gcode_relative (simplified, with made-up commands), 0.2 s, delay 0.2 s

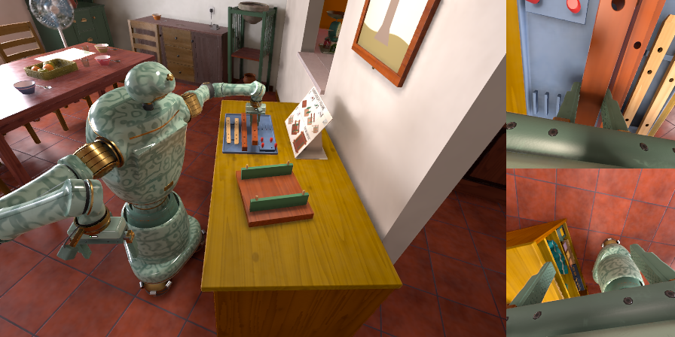R 387 -425 230, 0 0 -100, -86 -51 0, 110. L 288 606 88, -1 1 -100, -88 -47 0, 29. Base. Camera 855 -600 851, -32 70 -64, 88 46 6

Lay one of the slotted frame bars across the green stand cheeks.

T2 G91 G1 X32.4 Y-29.4 Z9.1 A0.1 B0.0 C1.1 S0.0
